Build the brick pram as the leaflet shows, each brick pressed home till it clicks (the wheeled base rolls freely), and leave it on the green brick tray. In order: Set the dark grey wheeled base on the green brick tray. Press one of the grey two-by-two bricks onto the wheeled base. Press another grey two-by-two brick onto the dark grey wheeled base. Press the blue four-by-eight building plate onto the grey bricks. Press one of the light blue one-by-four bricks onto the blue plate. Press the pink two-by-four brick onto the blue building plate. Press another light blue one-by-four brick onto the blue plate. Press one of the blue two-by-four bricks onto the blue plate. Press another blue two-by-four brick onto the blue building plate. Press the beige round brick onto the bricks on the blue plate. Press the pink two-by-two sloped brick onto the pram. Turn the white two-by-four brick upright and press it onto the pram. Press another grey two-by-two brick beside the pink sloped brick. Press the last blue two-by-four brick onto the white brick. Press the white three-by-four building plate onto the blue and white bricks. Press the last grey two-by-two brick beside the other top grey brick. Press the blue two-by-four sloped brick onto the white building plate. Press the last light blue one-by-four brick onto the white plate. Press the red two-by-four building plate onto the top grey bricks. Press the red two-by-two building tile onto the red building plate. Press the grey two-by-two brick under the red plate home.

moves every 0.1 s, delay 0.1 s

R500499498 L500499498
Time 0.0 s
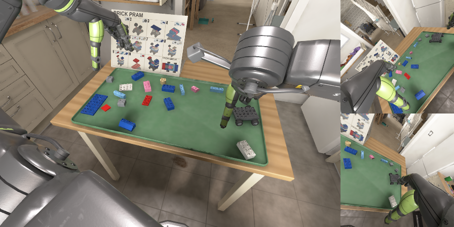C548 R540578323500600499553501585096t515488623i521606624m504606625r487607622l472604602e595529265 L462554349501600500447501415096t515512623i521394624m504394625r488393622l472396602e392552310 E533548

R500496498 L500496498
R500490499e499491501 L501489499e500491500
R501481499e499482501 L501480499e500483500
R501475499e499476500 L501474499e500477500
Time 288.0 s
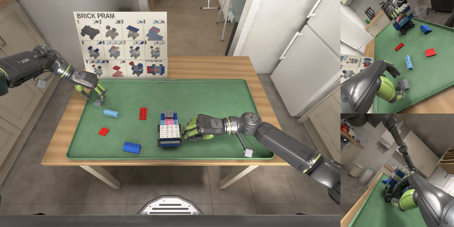C555 R516637317430572499428430498012t515533625i524560625m506560625r490540566l479539559e609603263 L416637365500600500400500503043t515482624i523424626m506424625r490460567l479461560e401563301 E500555

L500514498501508501500
L500512498
L500508498
L500503498500500500500
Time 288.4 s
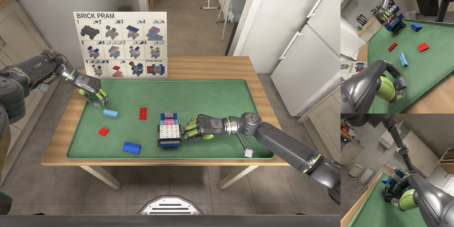C555 R515637317430572499428430497012t515533625i524560625m506560625r490540566l479539559e609603263 L415643364499600500401499512043t515482624i523424626m506424625r490460567l479461560e407569304 E500555

hold
L501498499
hold
hold
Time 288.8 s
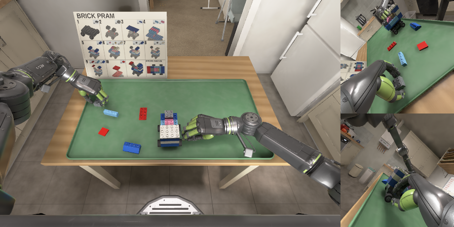C555 R516637317430572499428430497012t515533625i524560625m506560625r490540566l479539559e609603263 L415643365500600500401500512043t515482624i523424626m506424625r490460567l479461560e408570304 E500555

Lt500495500i500506500m500505500
hold
Lt500495500i500507499m500505500
Lt500496500i500507499m500505500
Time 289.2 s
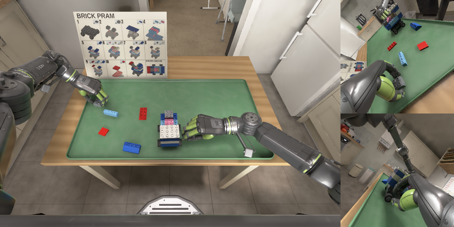C555 R516637317430572499428430497012t515533625i524560625m506560625r490540566l479539559e609603263 L415643365500600500401499512034t515478624i523429626m506428625r490460567l479461560e408569304 E500555

Lt500496500i500506500m500505500
Lt500501500i500499500m500505500
Lt500499500i500501500m500501500
Lt501489498i500505499m500503499r500500498l500499499
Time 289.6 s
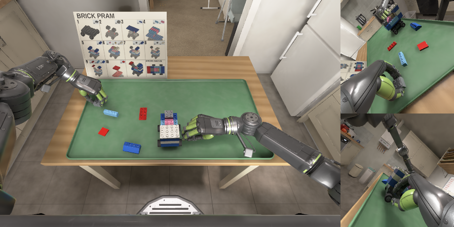C555 R516637317430572499428430497012t515533625i524560625m506560625r490540566l479539559e609603263 L415643365499600500401499512030t515478625i523433626m506433626r490460567l479461560e408569304 E500555

Lt501479495i499510498m500507497r500500497l500500497
Lt502474492i498512496m500511495
R500500499 L501498498i498512496r500500497l501500497
R497502500 L501491498t502475492i498514496m499512495r500500497l501499497
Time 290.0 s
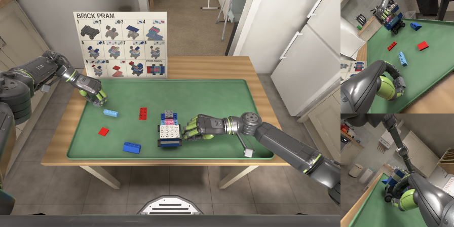C555 R516637317430572499428430497012t515533625i524560625m506560625r490540566l479539559e609603263 L415643365499600500401499512026t515475624i523434625m507433625r490460564l479461557e408569304 E500555

R495504502 L500481498m499512496r500500497
R495505501 L500465498r500500497l500500498
R496506499 L501451498500499500500r500500497l500500498
R498506499 L505441497500498500500e480460491
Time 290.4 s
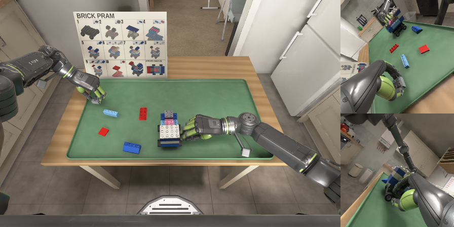C556 R514639318430572499428430497012t515533625i524560625m506560625r490540566l479539559e607605264 L415633364499600500401499512026t515475624i523434626m506433625r490460560l479460554e400559301 E500555

R500506499 L513441494500497500500r500499498l500499498e483458489
R500504499 L534459488500497500500e484468486
R500502499 L553481482499497499500e489481489
R500502499 L562494479500497499500r499499499l500499499e495485494
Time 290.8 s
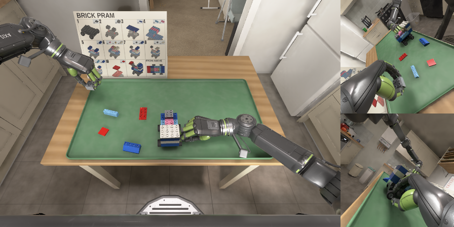C555 R513641318430571499429430497013t515533625i524561625m506560625r490540566l479539559e606606264 L425613362499600500400499508026t515475624i523434626m506433625r491459558l479460552e393544296 E500555

L564498479500497500500e501486498
Ri500498500 L564498479500496500500
L563499479500496499500r500499499l500499499
L563500478500497499500
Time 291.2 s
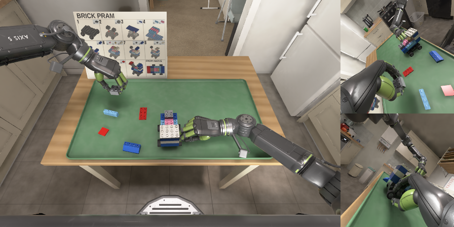C555 R513641318430571499429430497013t515533625i524562625m506560625r490540566l479539559e605606264 L452612353499600500400499502026t515475624i523434626m506433625r490459557l478459551e395539297 E500555

L563499479500497499500
Ri499497500 L562499479500497500500
L561499479500497500500
L557500480500497499500
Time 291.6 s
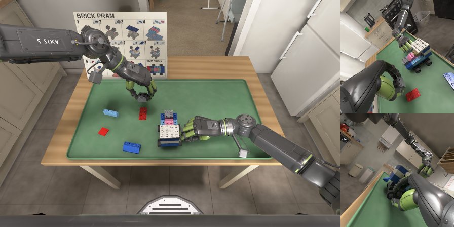C555 R513641318430571499429430497013t515533625i524561626m506560625r490540566l479539559e605606264 L480613345499600500400499498026t515475624i523434626m506433625r490458556l478458551e407533303 E500555

Ri500497499 L549503483
Ri500496499 L530508489
L511512496500499500500
L501509499
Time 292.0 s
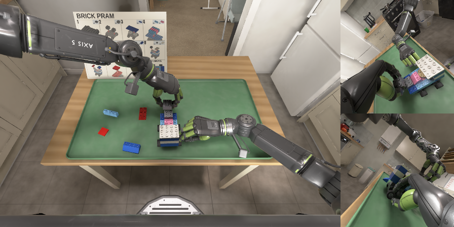C555 R513641318430571499429430497013t515533625i524562626m506560625r490540566l479539559e605606264 L497615339499600500400499496026t515475624i523434626m506433625r490458556l478458551e417531308 E500555

Ri499495499
hold
hold
hold
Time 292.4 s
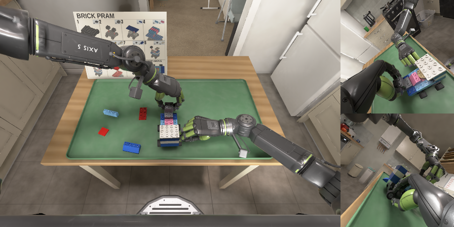C555 R513641318430571499429430497013t515533625i524561626m506560625r490540566l479539559e605606264 L498617339499600500400499495026t515475624i523434626m506433625r490458556l478458551e417531308 E500555

Ri499496498
hold
Ri499495498
hold
hold
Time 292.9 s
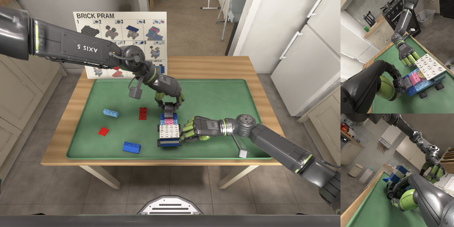C555 R513641318430571499429430497013t515533625i523561625m506560625r490540566l479539559e605606264 L497617339499600500400499495026t515475624i523434626m506433625r490458556l478458551e417531308 E500555

hold
hold
L498499500
Ri500494499
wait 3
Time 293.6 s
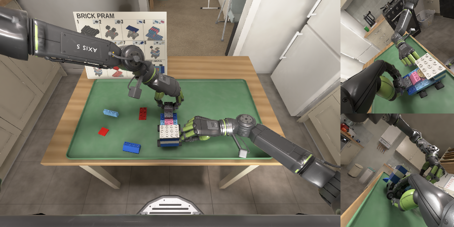C555 R513641318430571499429430497012t515533625i524561626m506560625r490540566l479539559e605606264 L497617340499600500400499495026t515475624i523434626m506433625r490458556l478458551e417531308 E500555

L499501499500499499500
L499502498500498499500
Ri498494498 L499502498500498499500
L500501499
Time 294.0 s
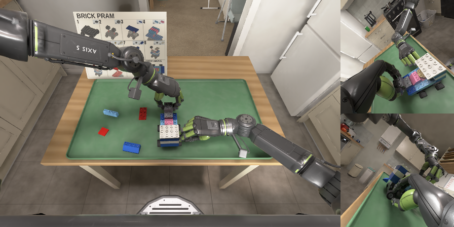C555 R513641318430571499429430498012t515533625i524560626m506560625r490540566l479539559e605606264 L497618339500600500400500493026t515475624i523434626m506433625r490458556l478458551e417532308 E500555

L500502499
L500502499
hold
hold
